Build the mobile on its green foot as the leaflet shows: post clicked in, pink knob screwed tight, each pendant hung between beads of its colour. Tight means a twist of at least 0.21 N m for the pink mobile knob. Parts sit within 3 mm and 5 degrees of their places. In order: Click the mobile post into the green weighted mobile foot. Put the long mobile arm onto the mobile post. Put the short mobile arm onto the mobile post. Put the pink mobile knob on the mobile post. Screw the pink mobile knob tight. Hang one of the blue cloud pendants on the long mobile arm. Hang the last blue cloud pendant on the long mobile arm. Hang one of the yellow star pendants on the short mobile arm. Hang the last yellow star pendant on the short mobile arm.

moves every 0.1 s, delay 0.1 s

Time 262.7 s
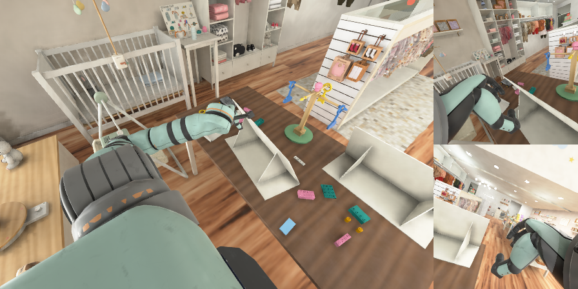C547 R643617247529577557584451523022t514515591i513564591m505536562e586596146 L517606377549584526520518404023t513485591i513437591m505463562e428593332 E552546

B497526484
B496535479
B496543475
B496550471
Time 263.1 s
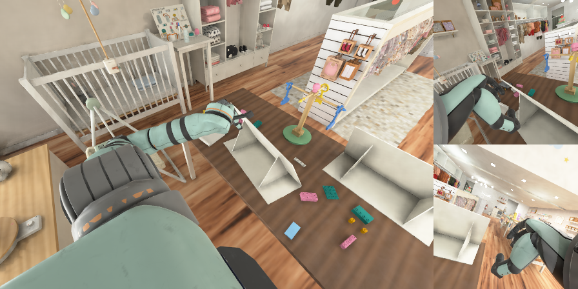C547 R643616247529577557584451523022t514515591i513564591m505536562e587596147 L517606377549583526520518404023t513485591i513437591m505463562e428593332 E552546

B495556467
B495560464
B495564462
B495566460
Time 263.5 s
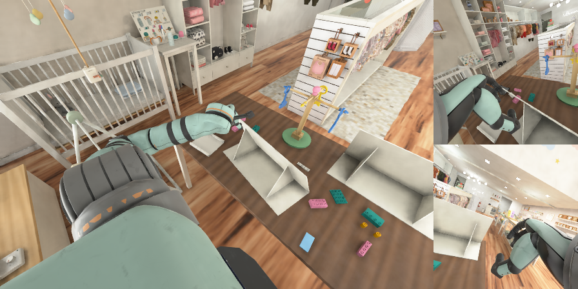C547 R643617247529577557584451523022t514515591i513564591m505536562e587596146 L517606377549583525520518404023t513485591i513437591m505463562e429593331 E552546

B495567460
B494567460
B494565461
B495562463
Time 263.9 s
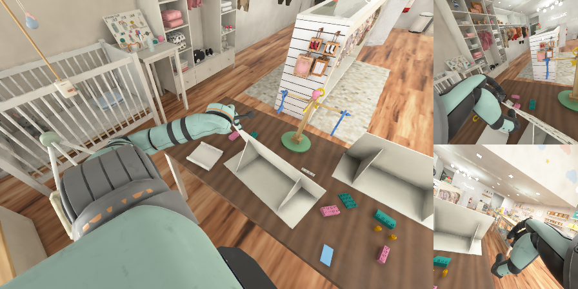C548 R643616246530577557584451523022t514515591i513564591m505536562e588596145 L518606376549583525520517404023t513485591i513437591m505463562e430593331 E552546

B496558466
B496553469
B496546472
B496538476
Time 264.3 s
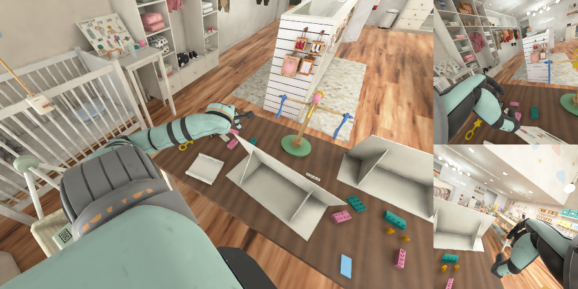C548 R643616246530577557584451523022t514515591i513564591m505536562e588596144 L518606376549583525520517404023t513485591i513437591m505463562e430593330 E552546

B497531482
B498522487
B498513492
hold
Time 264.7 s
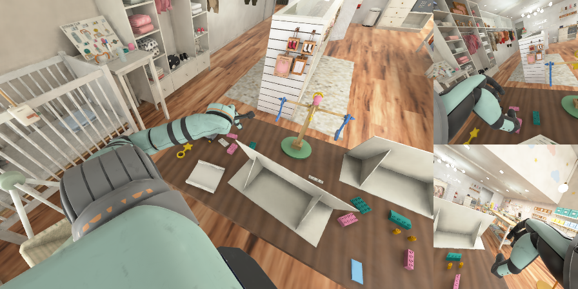C548 R644616246530577557584451523022t514515591i513564591m505536562e588596144 L518606376549583525520517404023t513485591i513437591m505463562e431593330 E552546

hold
hold
hold
hold
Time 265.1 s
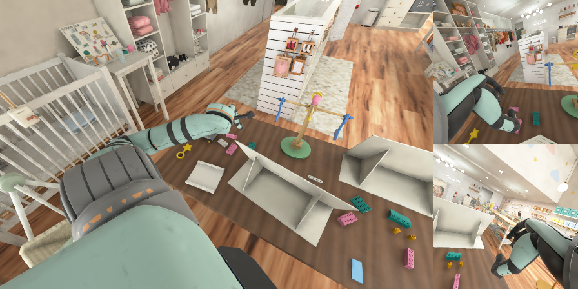C548 R643617247529577557584451523022t514515591i513564591m505536562e587596146 L517606377549584525520517404023t513485591i513437591m505463562e429593331 E552546

hold
hold
hold
hold
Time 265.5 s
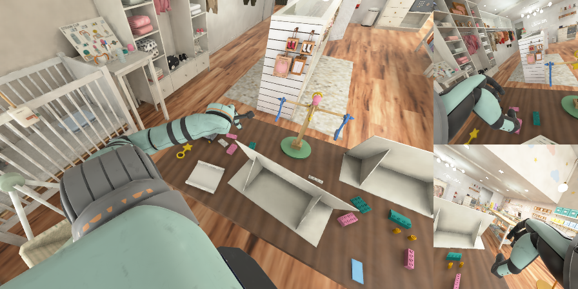C548 R643616247529577557584451523022t514515591i513564591m505536562e588596145 L517606376549583525520517404023t513485591i513437591m505463562e430593331 E552546

L494504501500498500500t500496500i500504500
L486511505499495500500t501495500
L476520510498492500500
L468527514498489500500t500499499
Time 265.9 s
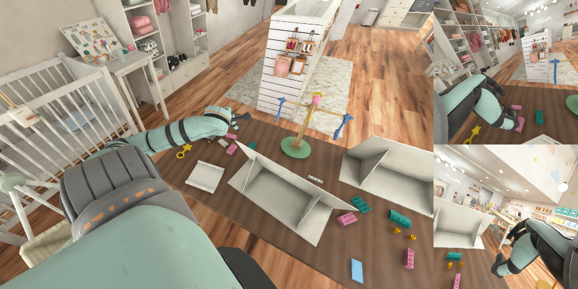C548 R643616247529577557584451523022t514515591i513564591m505536562e587596145 L511611379547584527527516405017t514481591i514440591m505463562e426594328 E552546

L463533516497487500500t500501500i500501500e485504484
L461536517497486500500i500501500e486503484
L460536518497486500500t500498499i501504499m500500499e489504485
L460536518497486500500t500499500i500501500m500501500e492505486
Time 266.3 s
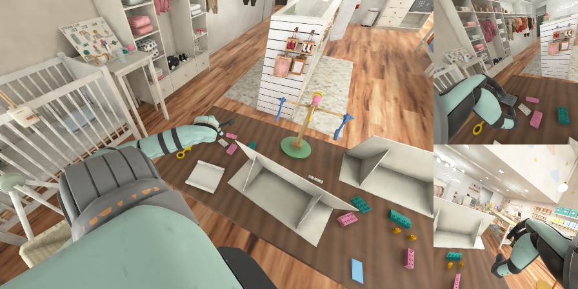C548 R643616247529577557584451523022t514515591i513564591m505536562e588596145 L495628387541585532546511412016t514481590i514442591m505463562e420596320 E552546

L460536517497486500500t500499500i500499500e495506488
L460536517498486500500m500500501e497505491
L460536517498486500500e500506494
L460536518497486501500e503507496
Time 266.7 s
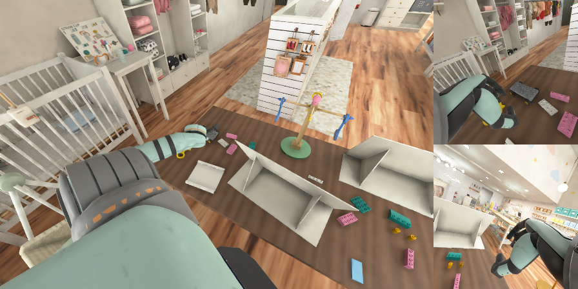C548 R643616247529577557584451523022t514515591i513564591m505536562e588596145 L477645396535587536564507423015t514480590i514441591m505463562e418598316 E552546

L460536518497486501500e507507499
L461536518497486500500
L462536518497486500500
L463535517497487500500
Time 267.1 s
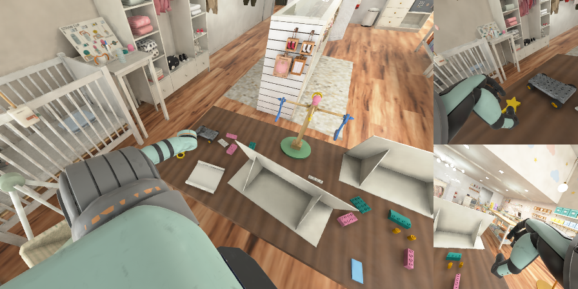C548 R643616247529577557584451523022t514515591i513564591m505536562e588596145 L459662404526589538578503438015t514480590i514441591m505463562e422602317 E552546

L470531513498489500500
L477527510498491501500
L487519506499494501500
L496510502
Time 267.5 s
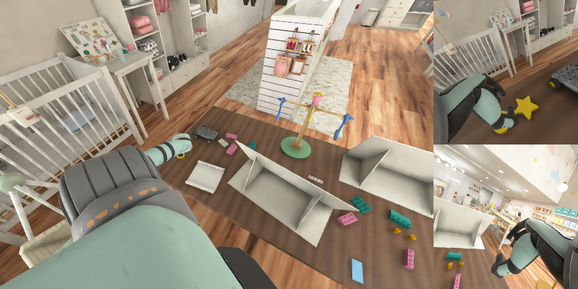C548 R643616247529577557584451523022t514515591i513564591m505536562e588596145 L448675409521590539586502449015t514480590i514441591m505463562e430605319 E552546

L500503500500499500500
L500499500
hold
hold
hold
